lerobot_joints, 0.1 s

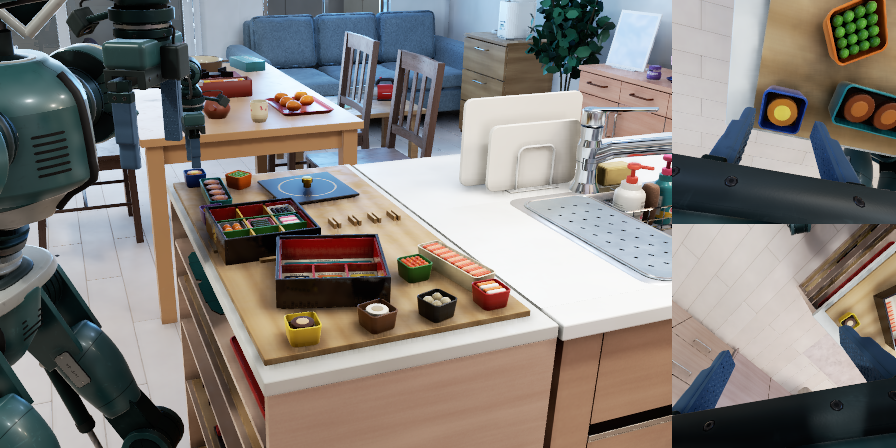R joints -21 135 46 97 -47 98 -143, 391 -274 360, 0 0 -100, 0 100 0, 110. L joints 98 139 -95 118 -95 92 9, 103 573 78, 0 0 -100, 51 -86 0, 58. Torso joints 380. Base. Camera 750 -1057 590, -17 92 -37, 98 18 0
{"right_j1.pos": -21.4, "right_j2.pos": 134.8, "right_j3.pos": 46.2, "right_j4.pos": 97.3, "right_j5.pos": -46.8, "right_j6.pos": 97.9, "right_j7.pos": -143.1, "right_grip.pos": 100, "left_j1.pos": 97.5, "left_j2.pos": 139.2, "left_j3.pos": -95.0, "left_j4.pos": 117.9, "left_j5.pos": -95.1, "left_j6.pos": 92.5, "left_j7.pos": 9.3, "left_grip.pos": 53, "t1.pos": 380.3, "forward.pos": 0.0, "left.pos": 0.0, "turn_left.pos": 0.0}

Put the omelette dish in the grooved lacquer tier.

{"right_j1.pos": -21.5, "right_j2.pos": 134.7, "right_j3.pos": 46.2, "right_j4.pos": 97.3, "right_j5.pos": -46.8, "right_j6.pos": 97.9, "right_j7.pos": -143.1, "right_grip.pos": 100, "left_j1.pos": 97.6, "left_j2.pos": 139.5, "left_j3.pos": -99.6, "left_j4.pos": 117.5, "left_j5.pos": -97.3, "left_j6.pos": 88.6, "left_j7.pos": 9.1, "left_grip.pos": 53, "t1.pos": 379.8, "forward.pos": -0.1, "left.pos": 0.1, "turn_left.pos": 0.0}
